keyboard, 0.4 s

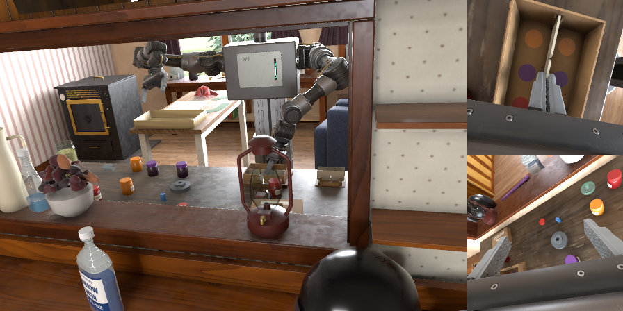R -395 363 1723, -4 58 -81, -86 39 33, 110. L 78 709 1565, -39 91 13, 30 0 95, 2. Camera 753, -4 37 93, 100 10 0

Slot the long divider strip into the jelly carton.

L> f2 x2
